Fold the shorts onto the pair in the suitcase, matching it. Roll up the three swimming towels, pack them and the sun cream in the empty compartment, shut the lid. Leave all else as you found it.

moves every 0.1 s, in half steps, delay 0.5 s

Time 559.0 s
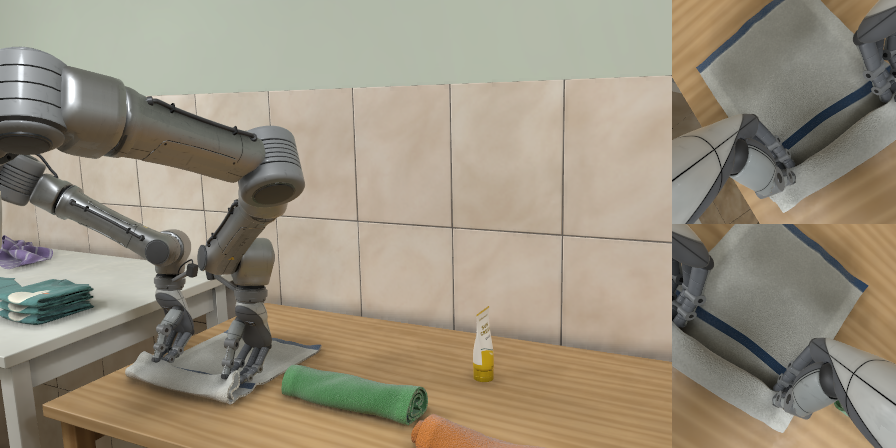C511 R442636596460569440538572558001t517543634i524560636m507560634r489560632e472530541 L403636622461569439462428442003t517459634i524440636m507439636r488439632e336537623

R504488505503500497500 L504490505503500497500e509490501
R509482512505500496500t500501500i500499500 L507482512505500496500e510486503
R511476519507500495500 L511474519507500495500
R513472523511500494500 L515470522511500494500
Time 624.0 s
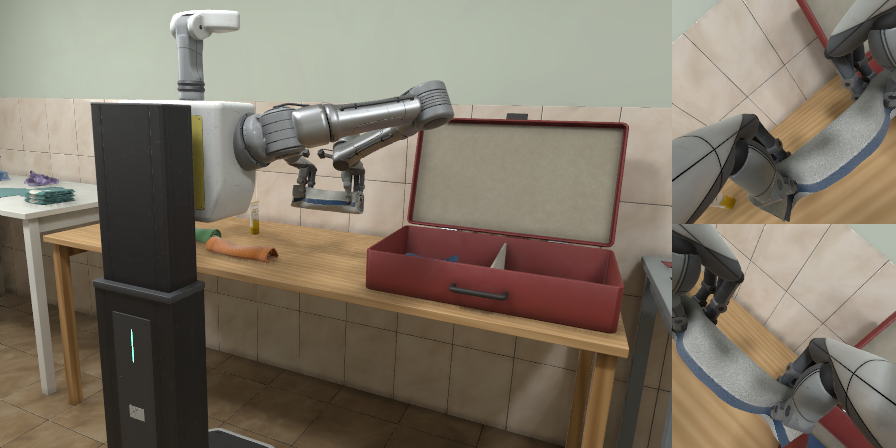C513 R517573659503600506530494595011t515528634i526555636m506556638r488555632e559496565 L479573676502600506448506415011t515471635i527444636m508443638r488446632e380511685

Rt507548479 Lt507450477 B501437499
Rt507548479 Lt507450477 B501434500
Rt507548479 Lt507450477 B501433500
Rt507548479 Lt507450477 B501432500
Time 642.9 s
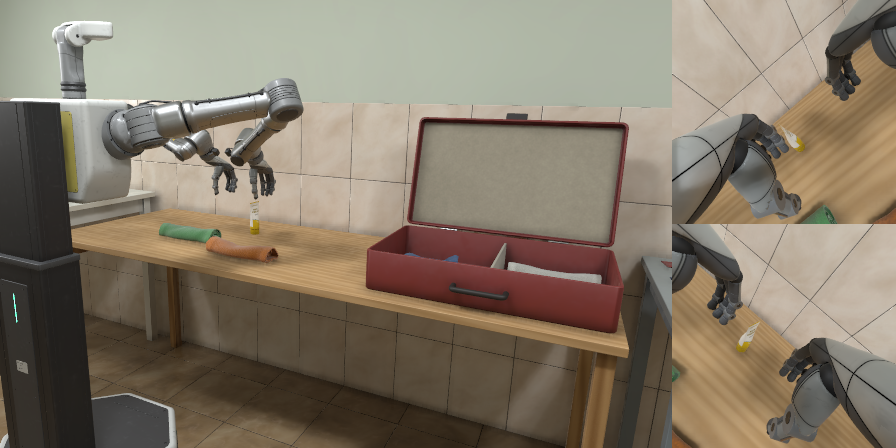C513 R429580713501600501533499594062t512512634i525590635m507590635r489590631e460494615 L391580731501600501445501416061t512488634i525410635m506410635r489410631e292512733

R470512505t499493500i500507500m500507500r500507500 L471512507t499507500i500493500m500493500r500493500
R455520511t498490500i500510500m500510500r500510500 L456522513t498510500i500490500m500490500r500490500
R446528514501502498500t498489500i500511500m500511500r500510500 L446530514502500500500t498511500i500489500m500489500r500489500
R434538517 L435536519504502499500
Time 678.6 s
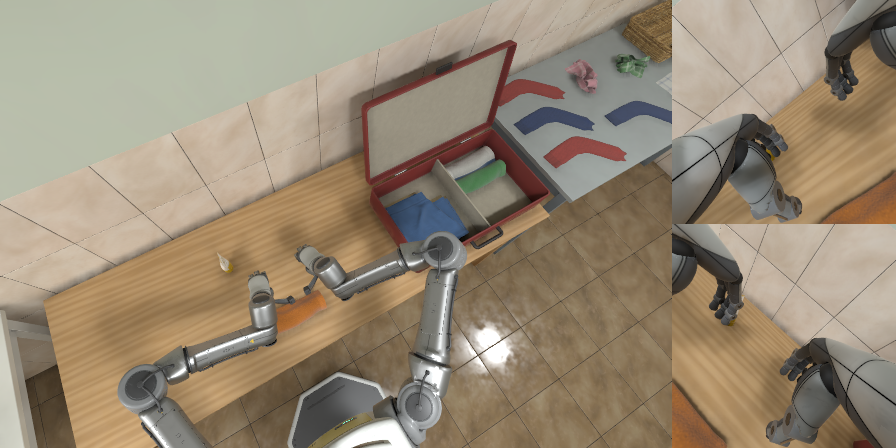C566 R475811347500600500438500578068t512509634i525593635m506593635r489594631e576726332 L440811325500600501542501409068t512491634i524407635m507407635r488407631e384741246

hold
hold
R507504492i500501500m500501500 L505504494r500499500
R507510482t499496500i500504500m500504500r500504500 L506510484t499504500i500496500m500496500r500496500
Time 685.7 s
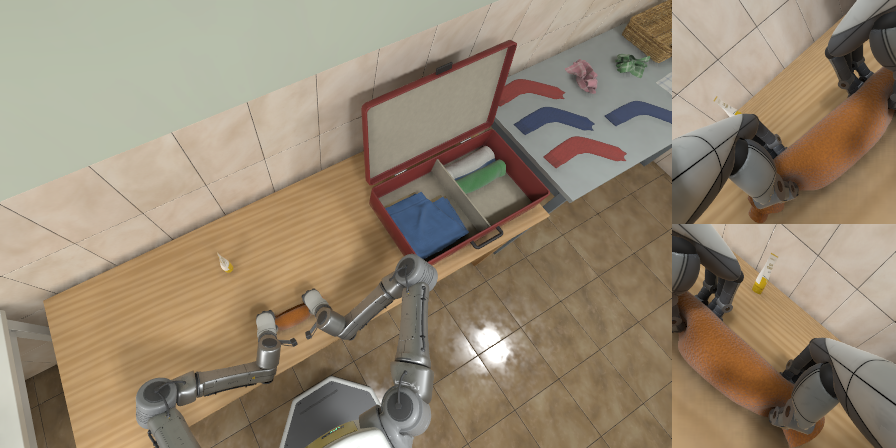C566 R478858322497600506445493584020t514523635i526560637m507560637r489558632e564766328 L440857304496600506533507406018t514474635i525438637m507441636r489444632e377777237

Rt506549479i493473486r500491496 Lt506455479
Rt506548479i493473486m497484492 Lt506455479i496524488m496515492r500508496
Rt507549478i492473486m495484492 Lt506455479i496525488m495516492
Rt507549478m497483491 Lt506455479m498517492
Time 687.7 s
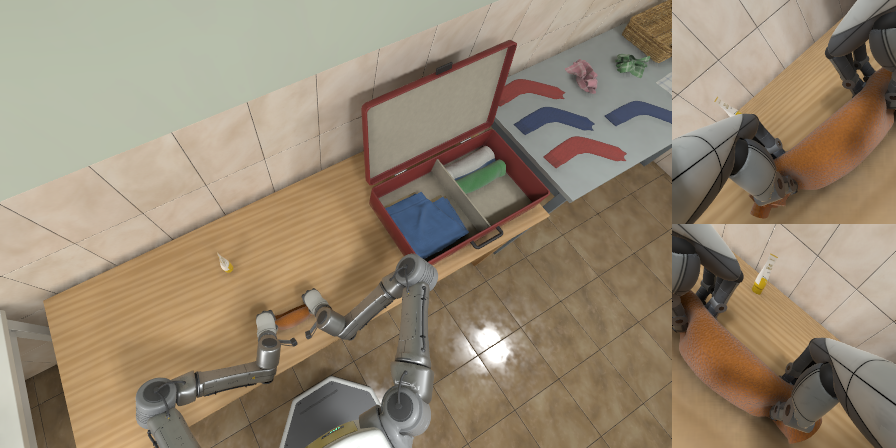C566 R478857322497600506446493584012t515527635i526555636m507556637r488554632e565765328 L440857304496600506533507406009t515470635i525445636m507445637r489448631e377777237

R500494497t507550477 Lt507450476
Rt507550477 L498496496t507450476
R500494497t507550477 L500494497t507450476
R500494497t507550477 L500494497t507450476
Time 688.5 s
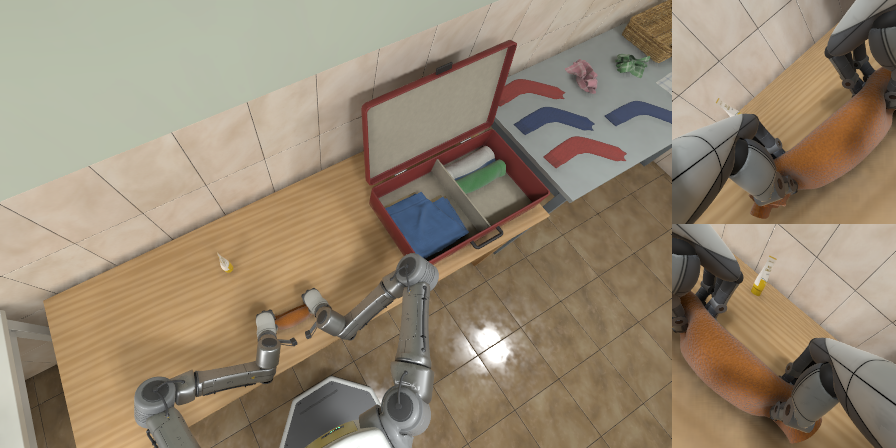C566 R478855322497600506446493584012t515527635i526555636m507556637r488554632e565765328 L440855304496600506533507406009t515470635i525445636m507445637r489448631e377775238

R500494500t507550477 L500494497t507450476
Rt507550477 L500494497t507450476
R500494497t507550477 Lt507450476
Rt507550477 L500494497t507450476
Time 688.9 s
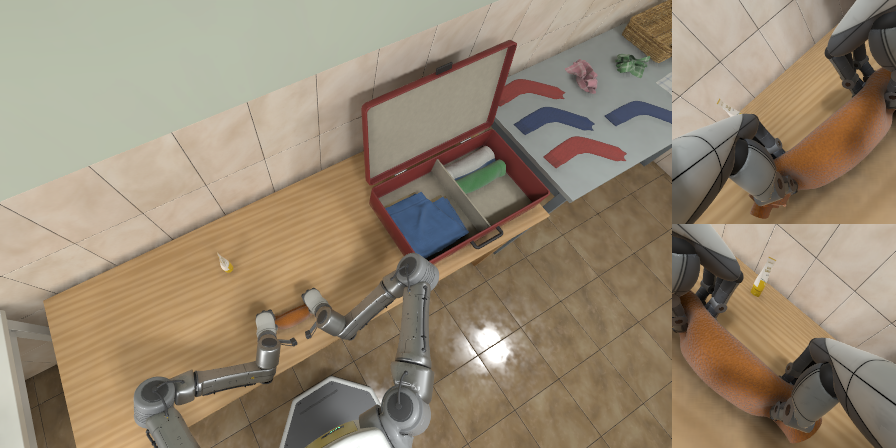C566 R478854322497600506446493584012t515527635i526555636m507556637r488554632e565764328 L440854304496600506533507406009t515470635i525445636m507445637r489448631e377775238

R500494497t507550477 Lt507450476
R501494498t507550477 L500494497t507450476
R501494498t507550477 Lt507450476
R500496497t507550477 Lt507450476
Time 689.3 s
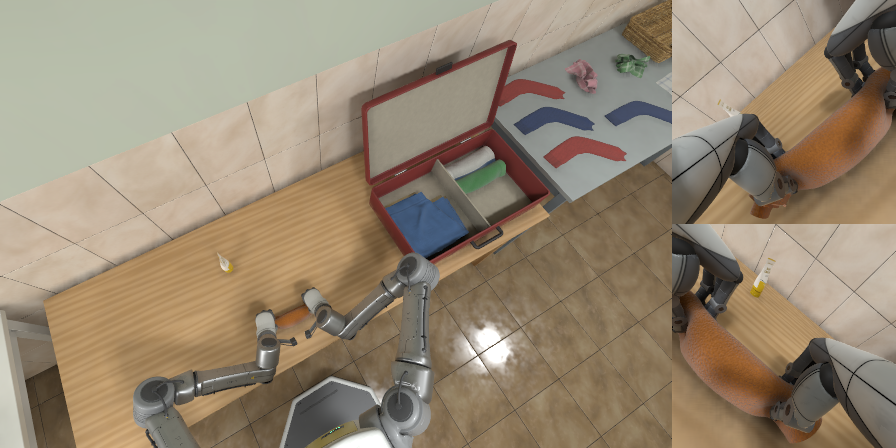C566 R478854322497600506446493584012t515527635i526555636m507556637r488554632e565763328 L440854304496600506533507406009t515470635i525445636m507445637r489448631e376774238

Rt507550477 Lt507450476
Rt507550477 Lt507450476
Rt507550477 Lt507450476
R500496497t507550477 L500496497t507450476
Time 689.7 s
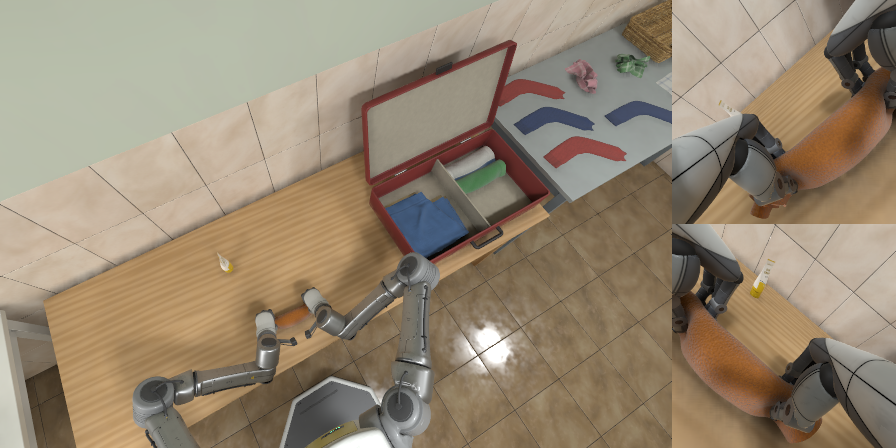C566 R478853322497600506446493584012t515527635i526555636m507556637r488554632e565763328 L440853304496600506533507406009t515470635i525445636m507445637r489448631e376774238

R500486497t507550477e497486503 L500486497t507450476
R501472498t507550477e497476503 L498472499t507450476
R500456500502500501500t507550477e506470502 L497456497t507450476
R499444502t507550477e509462502 L498444499503500500500t507450476
R499430502502498501500t507550477e510454501 L500432500t507450476
R496420505t507550477e513444500 L497420503502498501500t507450476
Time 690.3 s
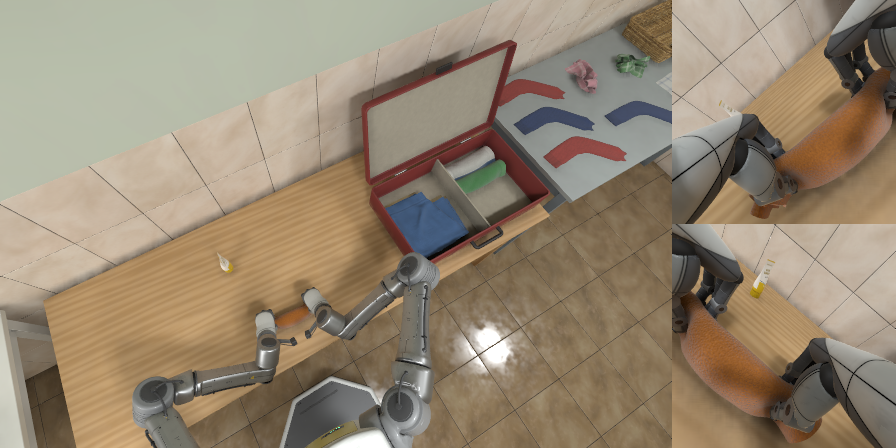C566 R478853322497600506446493584012t515527635i526555636m507556637r488554632e565763329 L440853304496600506533507406009t515470635i525445636m507445637r489448631e376774238

R495416512503496500500t507550477r501492496e514436496 L495416509t507450476e496440507
R494414519503496500500t507550477e514434496 L497416513502498501500t507450476e496438507
R493416523t507550477e514434493 L494416519t507450476e499438507
R492418525502496501500t507550477e512434489 L493418520502498501500t507450476e498440506
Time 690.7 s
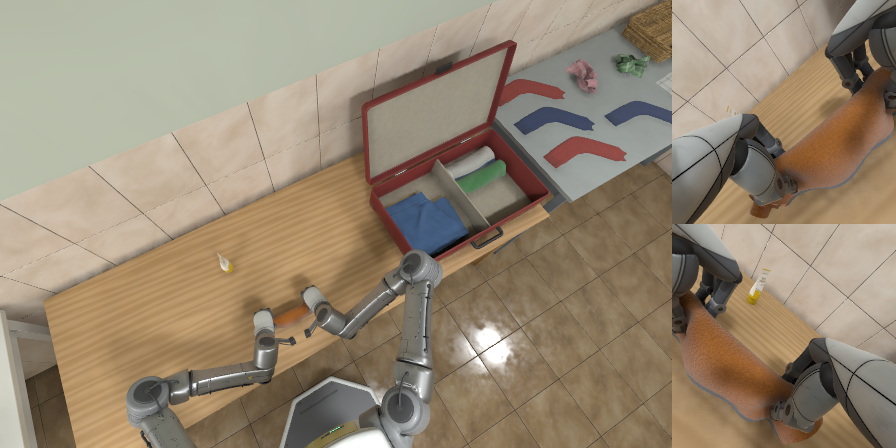C566 R477844323496600507446492584012t515527635i526555636m507556637r488554632e567756329 L440844304496600507533508406009t515470635i525445636m507445637r489448631e375768238

R489418528t507550477e515440489 L492418522502496501500t507450476e502442501
R488420529503496500500t507550477e513448488 L490420523502496501500t507450476e503446505
R489432528504496501500t507550477e509456489 L490432523502498501500t507450476e506454500
R490444523t507550477 L490446521502498501500t507450476e503464500
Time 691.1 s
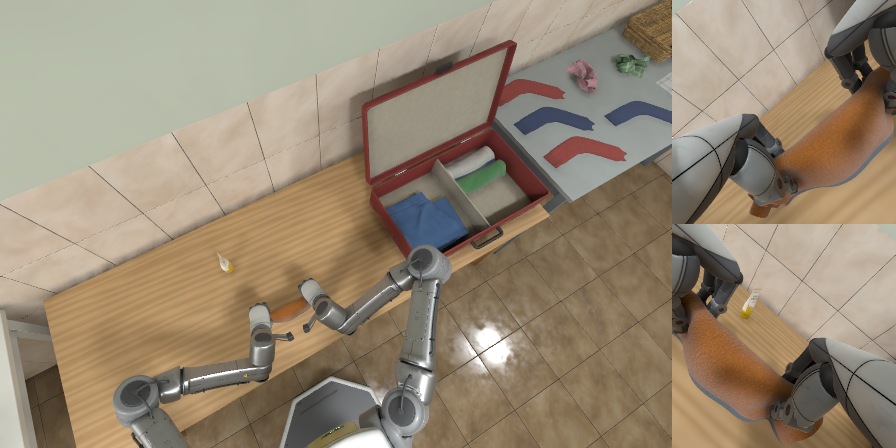C566 R476826326496600508444491582012t515528635i526555636m507556637r488554632e570743328 L439826307496600509535510407009t515470635i525445636m507445637r489448631e373755239

R493458518502498501500t507550477 L491458516502498501500t507450476
R494472513t507550477 L494470510t507450476
R496484505t507550477 L497484503t507450476
Rt507550477 L498494499t507450476
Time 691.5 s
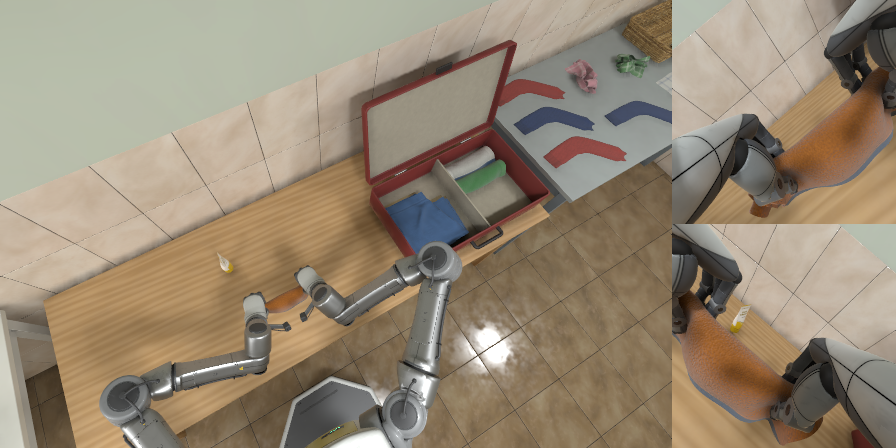C566 R474809332495599509442490581012t515528635i526555636m507556637r488554632e573729326 L438809312495599510537511408009t515470635i525445636m507445637r489448631e373742240

R500498497t507550477 Lt507450476
Rt507550477 Lt507450476
Rt507550477 Lt507450476
Rt507550477 Lt507450476
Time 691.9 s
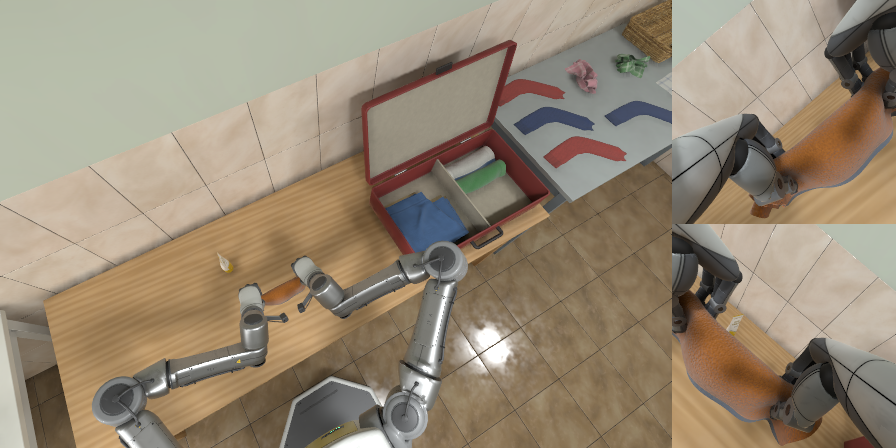C566 R473800337494599510442489580011t515528635i526555636m507556637r488554632e575723324 L436800316494599510538512408009t515470635i525445636m507445637r489447631e374736240

Rt507550477 Lt507450476
Rt507550477 Lt507450476 B500497500
Rt507550477 Lt507450476 B500493500
Rt507550477 L501498498t507450476 B500488500
Rt507550477 Lt507450476 B500484500
Rt507550477 Lt507450476 B499479500
Rt507550477 Lt507450476 B499475499
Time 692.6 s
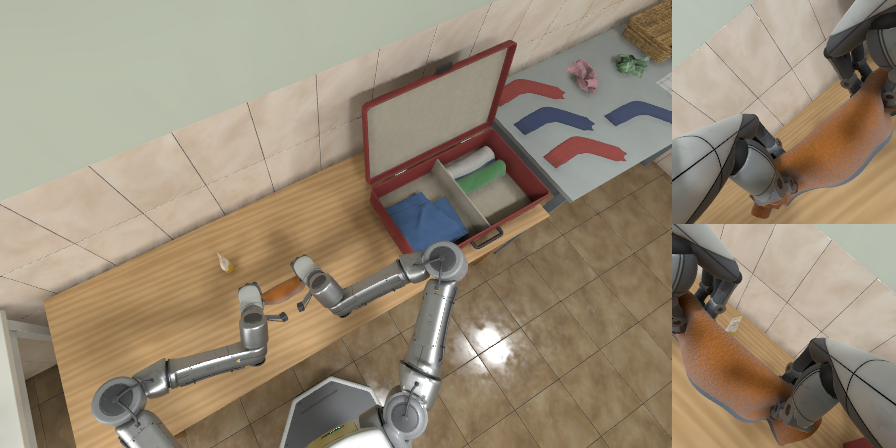C566 R472799337494599510441488580011t515528635i526555636m507556637r488554632e575723324 L436799317494599510538512408009t515470635i525445636m507445637r489447631e374736240

Rt507550477 Lt507450476 B500471499
Rt507550477 Lt507450476 B500467500
Rt507550477 Lt507450476 B499463500
Rt507550477 Lt507450476 B499460499
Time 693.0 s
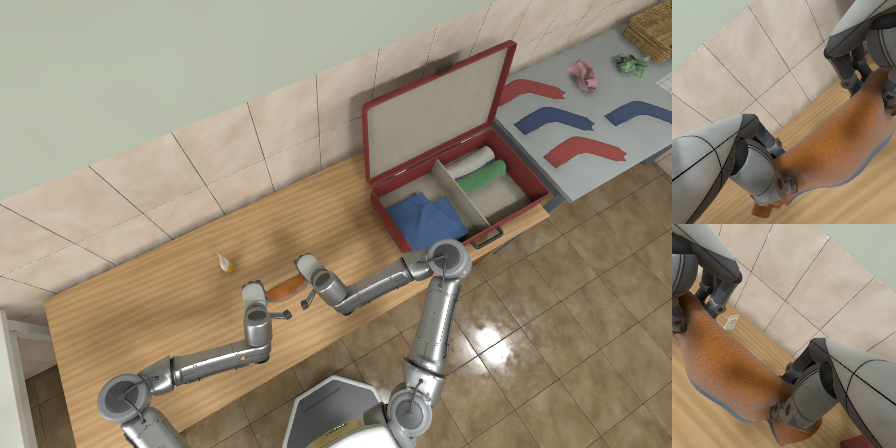C566 R476799339494599510441488580011t515528635i526555636m507556637r488554632e579723326 L440799319494599510538512408009t515470635i525445636m507445637r489447631e378736242

Rt507550477 Lt507450476 B499456499
Rt507550477 Lt507450476 B499453500
Rt507550477 Lt507450476 B499450500
Rt507550477 Lt507450476 B499446499
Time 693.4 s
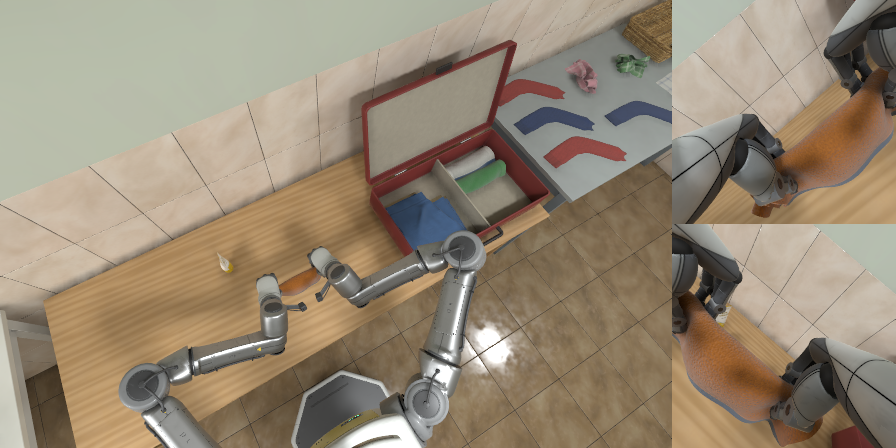C566 R487799346494599510442488580011t515528635i526555636m507556637r488554632e590723333 L451799325494599510537512408009t515470635i525445636m507445637r489447631e389736248

Rt507550477 Lt507450476 B499443499
Rt507550477 Lt507450476 B499441499
Rt507550477 Lt507450476 B499439499
Rt507550477 Lt507450476 B498436499
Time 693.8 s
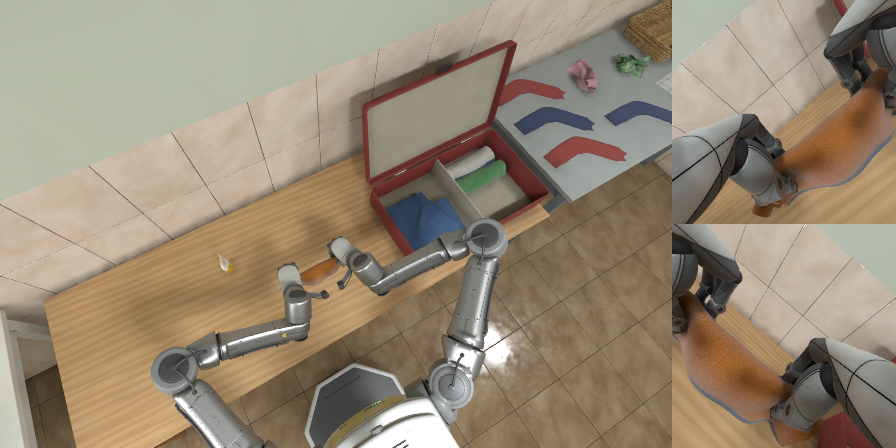C566 R504799355494599510442488580011t515528635i526555636m507556637r488554632e607723342 L468799335494599510537512408009t515470635i525445636m507445637r489447631e406736258

Rt507550477 Lt507450476 B498434499
Rt507550477 Lt507450476 B499433499
Rt507550477 Lt507450476 B499432499
Rt507550477 Lt507450476 B499430499
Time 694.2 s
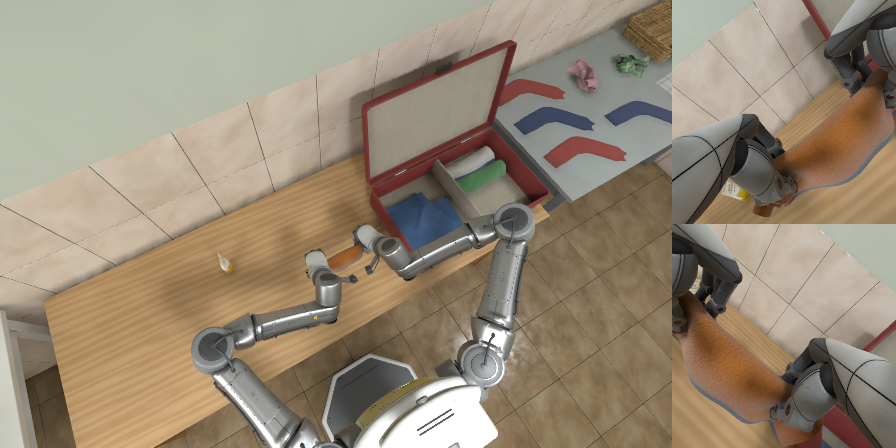C566 R526799367494599510442488581011t515528635i526555636m507556637r488554632e629723354 L490799347494599510537512408009t515470635i525445636m507445637r489447631e428736270

Rt507550477 Lt507450476 B499429499
Rt507550477 Lt507450476 B498429499
Rt507550477 Lt507450476 B498429499
Rt507550477 Lt507450476 B499429499
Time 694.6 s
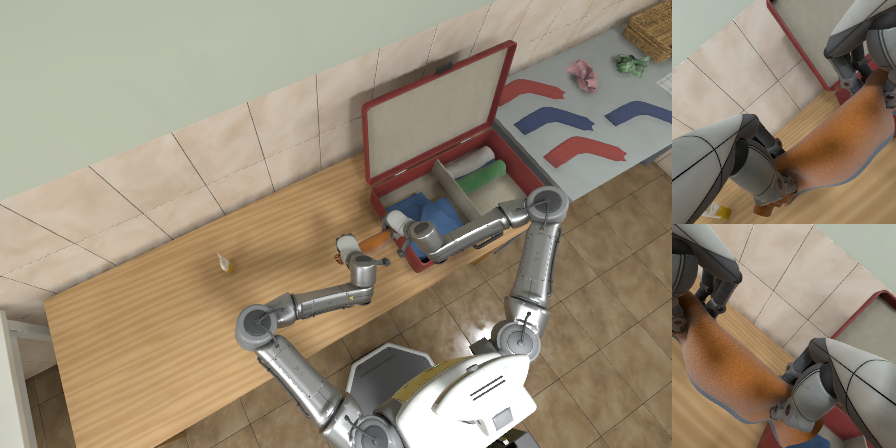C566 R552799381494599510442488581011t515528635i526555636m507556637r488554632e655723367 L516799361494599510537512408009t515470635i525445636m507445637r489447631e453736285

Rt507550477 Lt507450476 B499429499
Rt507550477 Lt507450476 B498429499
Rt507550477 Lt507450476 B498430499
Rt507550477 Lt507450476 B499431499
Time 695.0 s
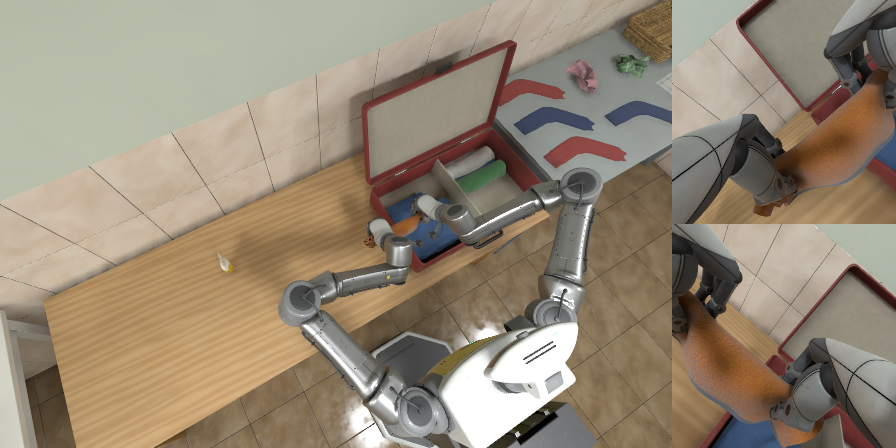C566 R577799395494599510442489581011t515528635i526555636m507556637r488554632e682723382 L540799375494599510537512408009t515470635i525445636m507445637r489447631e481736300

Rt507550477 Lt507450476 B499433499
Rt507550477 Lt507450476 B499434499
Rt507550477 Lt507450476 B499435499
Rt507550477 Lt507450476 B499437499
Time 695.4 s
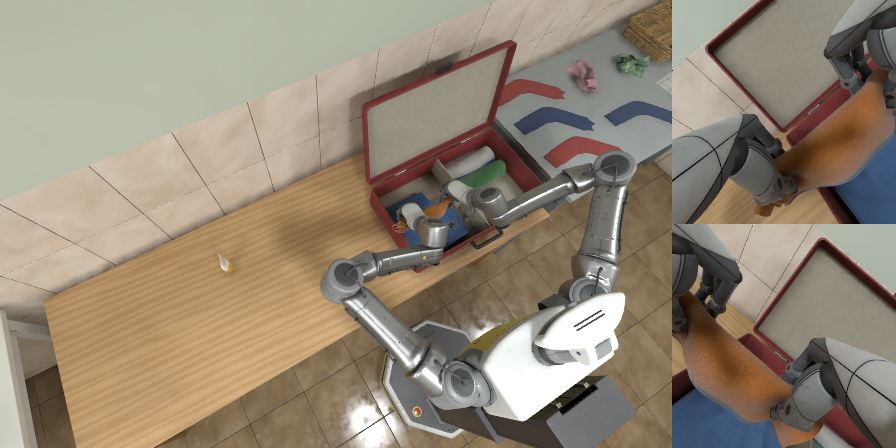C566 R608799412494599510443489581011t515528635i526555636m507556637r488554632e710723397 L572799392494599510536512408009t515470635i525445636m507445637r489447631e509736316

Rt507550477 Lt507450476 B499440500
Rt507550477 Lt507450476 B499443500
Rt507550477 Lt507450476 B498445499
Rt507550477 Lt507450476 B499448499
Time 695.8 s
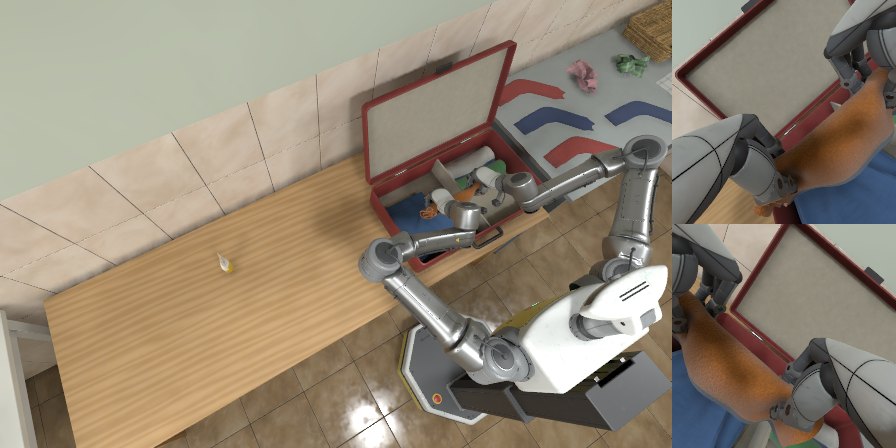C566 R635799427494599510443488581011t515528635i526555636m507556637r488554632e737723412 L599799407494599510536512407009t515470635i525445636m507445637r489447631e535736331

Rt507550477 Lt507450476 B499452499
Rt507550477 Lt507450476 B499454499
Rt507550477 Lt507450476 B499458500
Rt507550477 Lt507450476 B500462500
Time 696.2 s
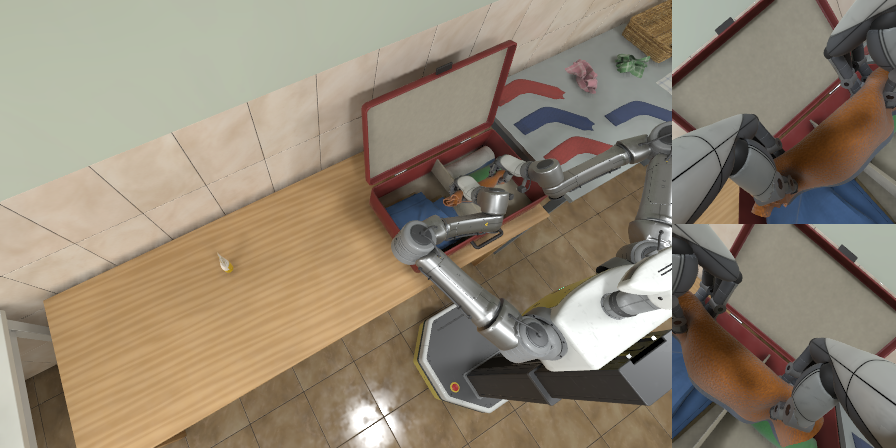C566 R659799440494599510443488581011t515528635i526555636m507556637r488554632e761723424 L623799420494599510536512407009t515470635i525445636m507445637r489447631e559736344

Rt507550477 Lt507450476 B499465499
Rt507550477 Lt507450476 B499469499
Rt507550477 Lt507450476 B499474500
Rt507550477 Lt507450476 B500478500
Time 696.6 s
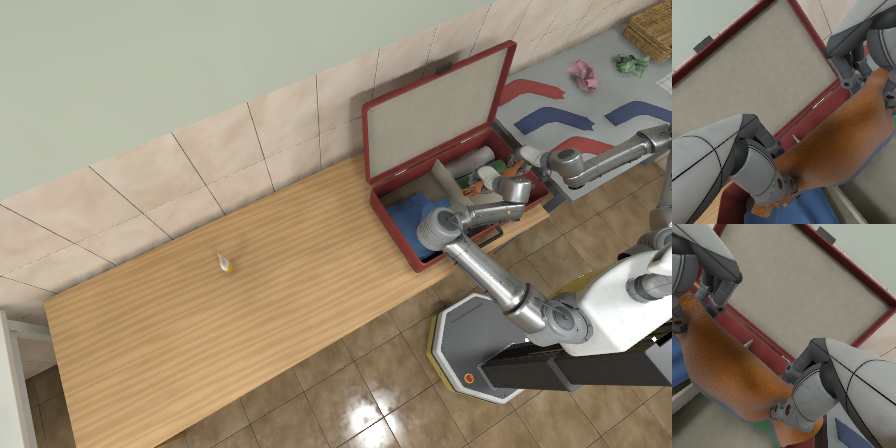C566 R679799450494599510443488581011t515528635i526555636m507556637r488554632e781723434 L642799430494599510536512407009t515470635i525445636m507445637r489447631e579736354

Rt507550477 Lt507450476 B500481500
Rt507550477 Lt507450476 B500486500
Rt507550477 Lt507450476 B500491500
Rt507550477 Lt507450476 B500495500
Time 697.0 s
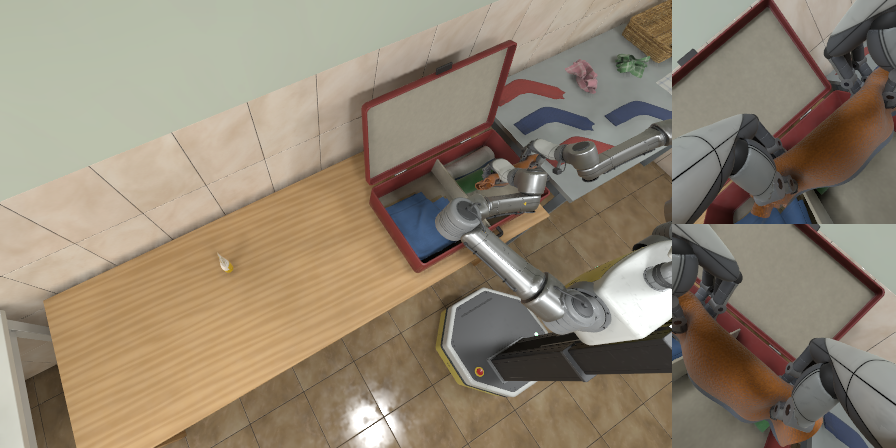C566 R693799457494599510443488581012t515528635i526555636m507556637r488554632e795723442 L656799438494599510535512407009t515470635i525445636m507445637r489447631e593736362

Rt507550477 Lt507450476
Rt507550477 Lt507450476
Rt507550477 Lt507450476
Rt507550477 Lt507450476
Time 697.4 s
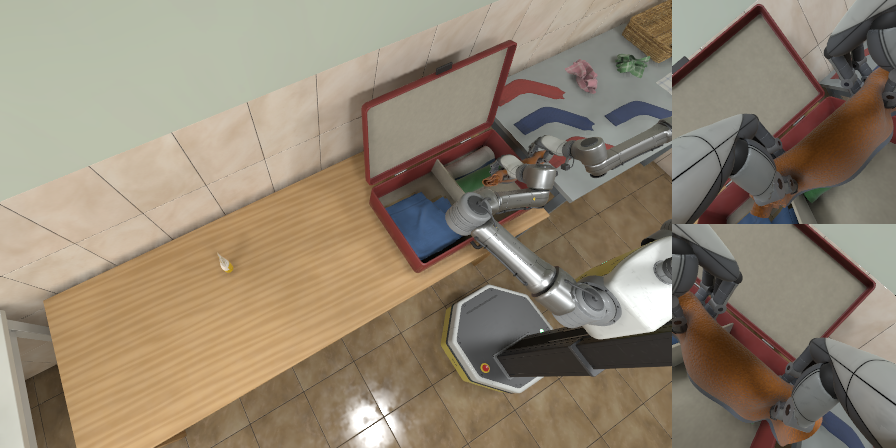C566 R700799461494599510443488581011t515528635i526555636m507556637r488554632e802723446 L664799442494599510536512407009t515470635i525445636m507445637r489447631e600736366

Rt507550477 Lt507450476
Rt507550477 Lt507450476
Rt507550477 Lt507450476
Rt507550477 Lt507450476
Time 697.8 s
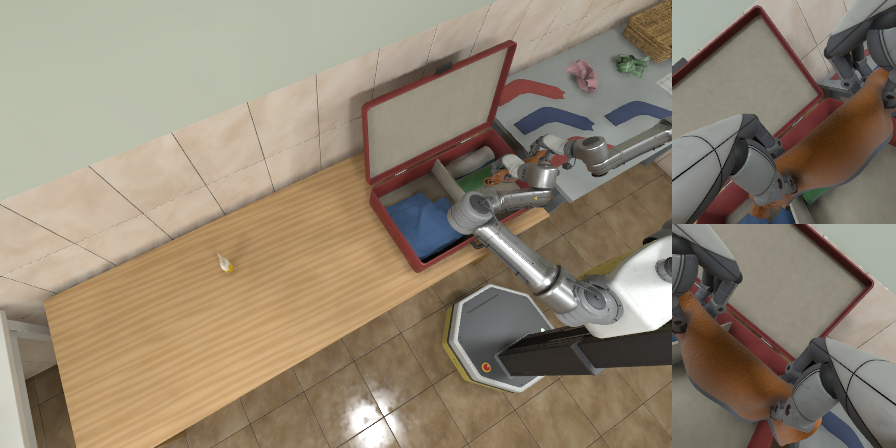C566 R701799462494599510443488581011t515528635i526555636m507556637r488554632e803723446 L665799442494599510536512407009t515470635i525445636m507445637r489447631e601736366

Rt507550477 Lt507450476
Rt507550477 Lt507450476
R498500499t507550477 L498500499t507450476
R497506500t507550477 L497506500t507450476
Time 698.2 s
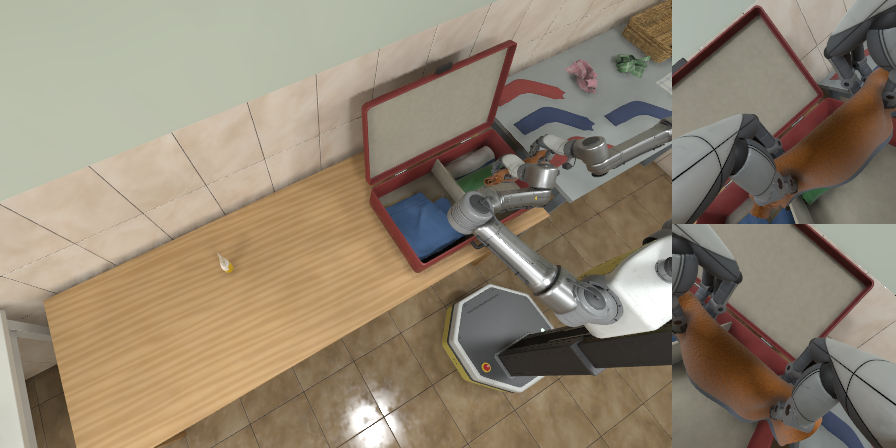C566 R702799462494599510443488582011t515528635i526555636m507556637r488554632e804723446 L665799442494599510535512407009t515470635i525445636m507445637r489447631e601736367

R495512503t507550477 L493514502t507450476
R492520506502498501500t507550477 L490520505502500501500t507450476
R489526509504498501500t507550477 L489528506504498501500t507450476
R487532512504498501500t507550477 L487534509t507450476
R487536512504498501500t507550478 L485538511504498501500t507450476
R488540514504498501500t507550478 L488540511t507450477
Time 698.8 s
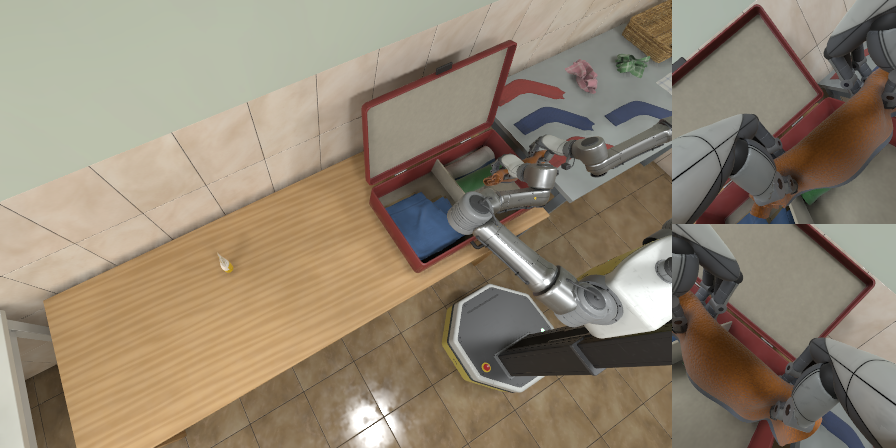C566 R701800462494599510443489582011t515528635i526555636m507556637r488554632e803723447 L664800443494599510535512407009t515470635i525445636m507445637r489447631e601736367

R490540512505498504500t507550478e487532509 L490540512503500503500t507450477e502528504
R491538513t507550478 L490540512503500503500t507450477e506526505
R491540513504498501500t507550478 L491540513504500501500t507450476e505532504
R490540515506500502500t507550478 L491540513504500501500t507450476e506532505
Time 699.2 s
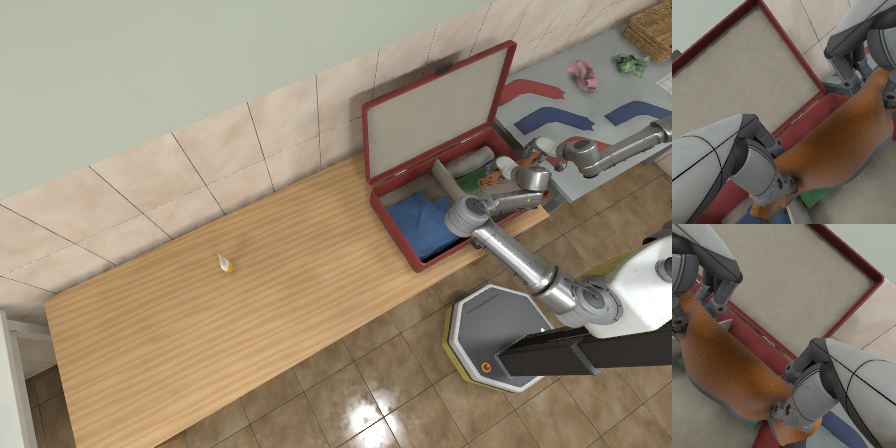C566 R698807465494599512442487581011t515528635i526555636m507556637r488554632e800728449 L662807445493599512536514408009t515470635i525445636m507445638r489447631e601741367

R490540515t507550477 L490540515504500501500t507450476
R491540513503498503500t507549477 L490542512504500501500t507450476
R494540510505498504500t507549477 L492542509504500501500t507450476
R496542505t507549477 L496540505504500501500t507450476
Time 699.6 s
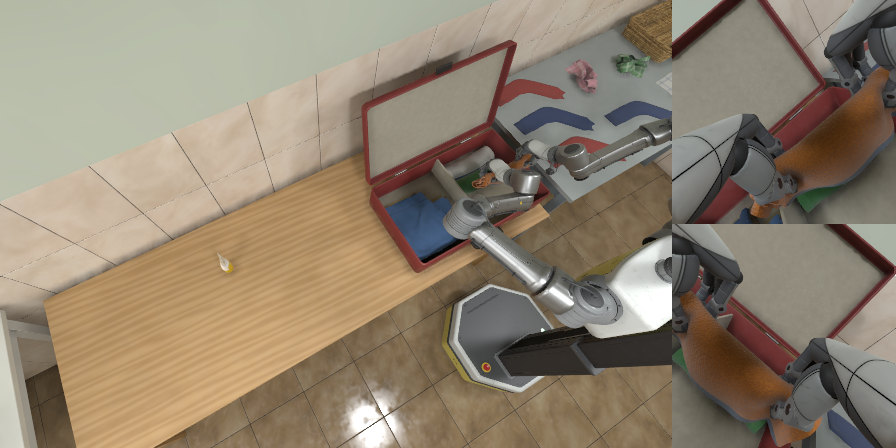C566 R696816469492599514442484580011t515529635i526555636m507557638r488554632e797735450 L659816449492599514536516408009t515470635i525445636m507444638r489447631e601748368

R499542502504500501500t507549477 L499540502t507450476e507534501
R501544498t507549477 L498544496t507450476e509532502
R502544494t507549477 L501544493t507450476e509530502
R505542491t507549477 L502542491t507450476e509530502
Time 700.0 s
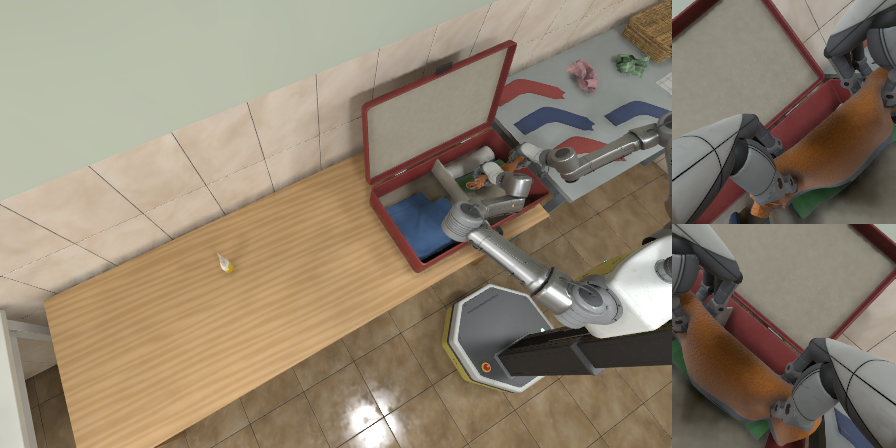C566 R694826473491598516442482579011t515529635i526556636m507557638r488554632e795743452 L657826452491598516536519409009t515469635i525445636m507444638r489447631e602755368

R507538485500500500500t507549477 L506538487500500500500t507450476
R510534479496500499500t507549477e496520499 L510534479497500497500t507450476
R514530472494500498500t507549477e498514499 L512532471495500496500t507450476
R515526468493498496500t507549477e501512498 L516528466493500496500t507450476
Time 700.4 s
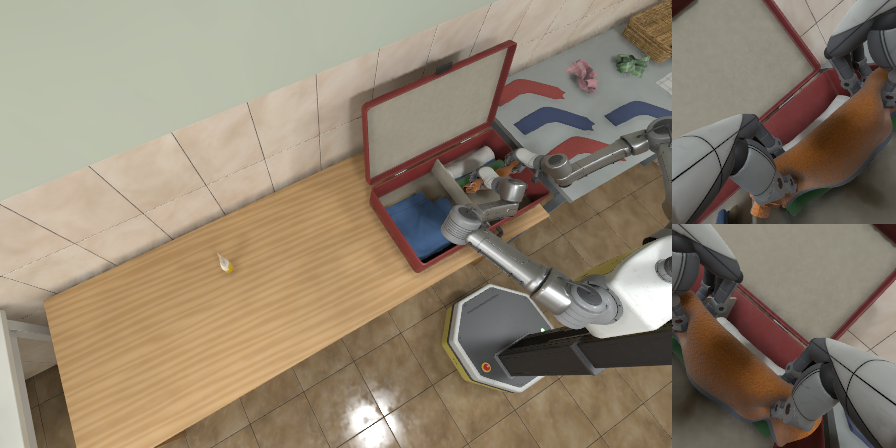C566 R694836473490598518442480579011t515529635i526556636m507557638r488554632e793751452 L657836453490598517536520409009t515469635i525445636m507444638r489447631e604762368

R518524468493498496500t507549477e501510498 L516524466493500496500t507450476
R515518473493500496500t507549477 L514518472493500496500t507450476
R511514478494500495500t507550477 L511514478493500496500t507450476
R509508481495500496500t507550477 L507508482493500496500t507450476
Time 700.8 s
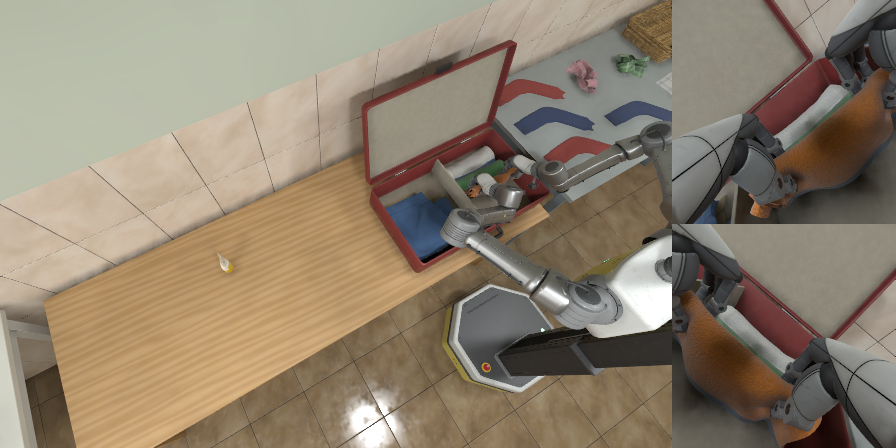C566 R695844471491598516442482580011t515529635i526556636m507557638r488554632e793757452 L658843451491598516536518409009t515469635i525445636m507444638r489447631e605768368

R506504487497500497500t507550477 L503504487t507450476
Rt507550477 Lt507450476
R500498497498498499500t507550477 Lt507450476
Rt507550477 L500498497t507450476
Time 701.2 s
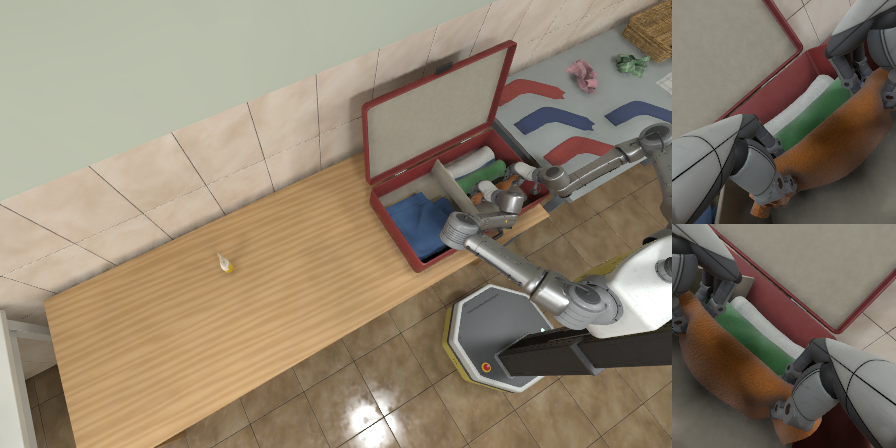C566 R699850464494599510442488581011t515529635i526555636m507557638r488554632e794759452 L662850443494599510537512408009t515470635i525445636m507444638r489447631e605771367

Rt507550477 Lt507450476
Rt506546481i493477489m499485492r500496497 Lt506454480i494523489m499514491r500502498
R498498499t502524493i498501499m500505498r500513501 L498498499498500499500t502477492i499501498m500494498r500486502
R498498499498500499500t498492500i500527502m499528500r500534501 Lt497510500i501472502m502473500r500467502
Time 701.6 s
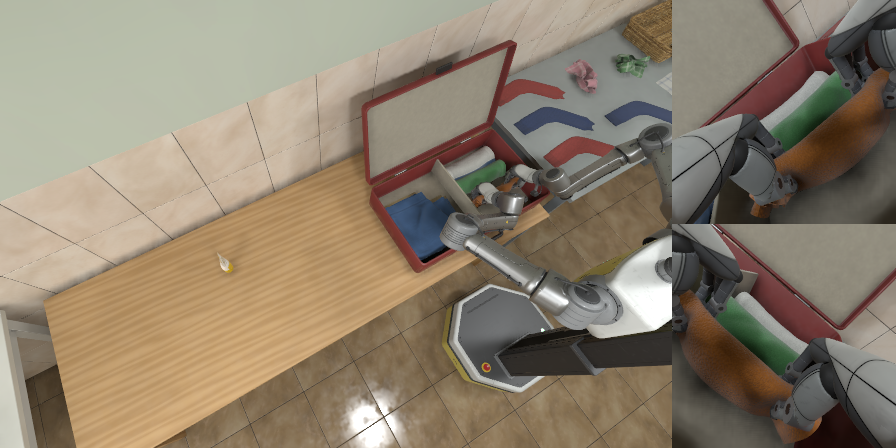C566 R700851462496600508442491581011t515528635i526555636m507556638r488554632e794760452 L663851442496600508537509407009t515470635i525445636m507444638r489447631e605772367

R500500500t496477499i500538499m498536499r501534500 L498500499498498499500t496525499i502459500m502460500r500463501
R500500500498500499500t496472499i499533497m497529497r501526498 L498500499t495530498i499466497m501469497
R498500499t497480498i498520496m498517497r500512498 L500500500498500499500t497519499i498482497m500483497r500487498
R498498499498500499500t499494499i499505499m499505499r500507499 Lt499505499i498496498m501496498r500493499
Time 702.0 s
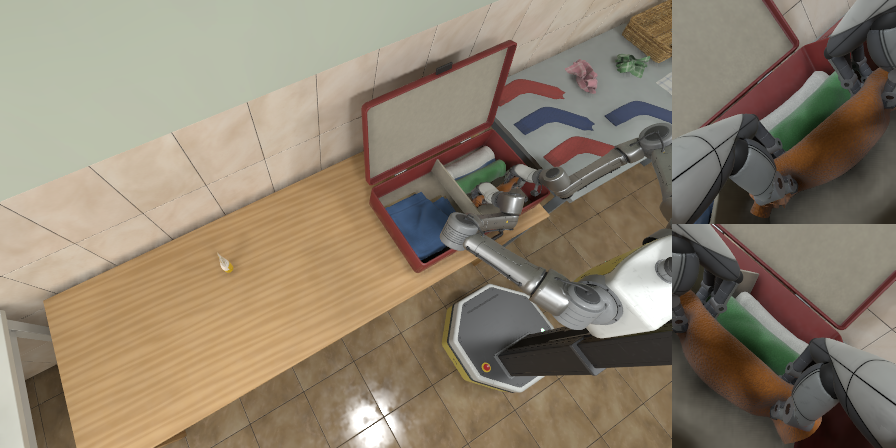C566 R700851462496600508441491581011t515528635i526555636m508556637r488554632e794759452 L663851442496600508537509407009t515470635i525445636m505444638r489447631e605772367

R498498499t500501500 L498498499498500499500i499500500m501500500r500496499
R497500500497500500500 L497500500497500497500t500498500m500501500
hold
R498500499498500499500
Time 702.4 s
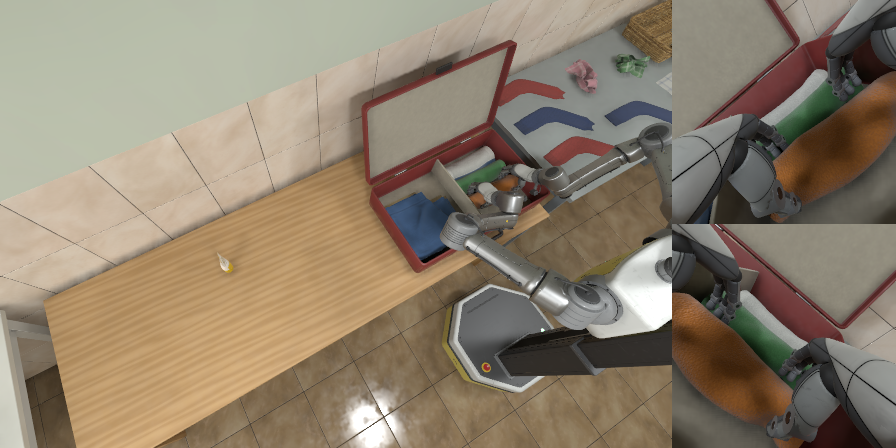C566 R700851462497600506442493581064t512511635i526591636m508591637r489590633e793759452 L663851442497600507538507408066t512489635i527408637m506407637r489410633e605772367

L500498500498500499500
R498498499498500499500 L497500500
R500500500 L498500499497500500500
R500500500498500499500 L498500499
